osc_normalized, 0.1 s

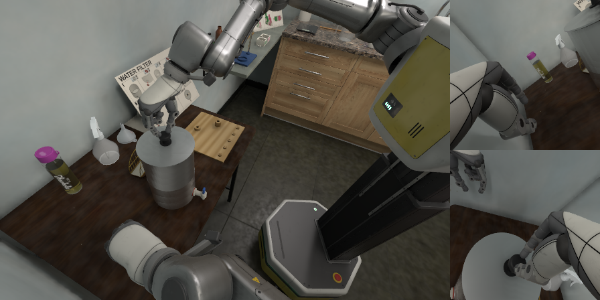R 761 10 316, 0 0 -100, 81 59 0, 4, tips 16 36 134, 17 65 135, 7 47 80, -11 44 71. L 780 281 224, 32 -19 -93, -80 46 -38, 16, tips 15 -28 134, 16 -74 135, 7 -46 80, -11 -44 71. Base. Camera 624 433 710, -6 -68 -73, -100 0 9

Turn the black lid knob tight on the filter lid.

[0.000, -0.002, -0.003, -0.001, 0.002, -0.305, 0.92, 0.000, 0.000, 0.000, 0.000, 0.000, 0.000, 0.000, 0.000, 0.000, 0.000, 0.000, 0.000, 0.001, -0.002, -0.001, 0.000, 0.000, 0.000, 0.68, 0.000, 0.000, 0.000, 0.000, 0.000, 0.000, 0.000, 0.000, 0.000, 0.000, 0.000, 0.000, 0.000, 0.000, 0.000]
